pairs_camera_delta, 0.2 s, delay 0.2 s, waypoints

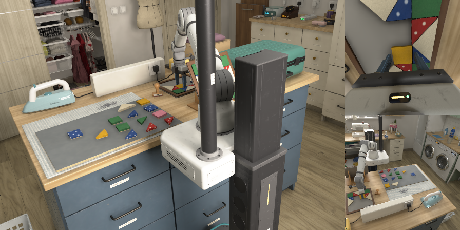R 50 -183 1838, 8 89 44, 55 33 -77, 62. Base. Camera 683, -8 -89 -45

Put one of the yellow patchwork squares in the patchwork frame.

position x=-3 y=-14 z=-9 rotation rx=+0.1 ry=-0.1 rz=-0.3 | base forward=+1 left=+0 turn_left=+0.0
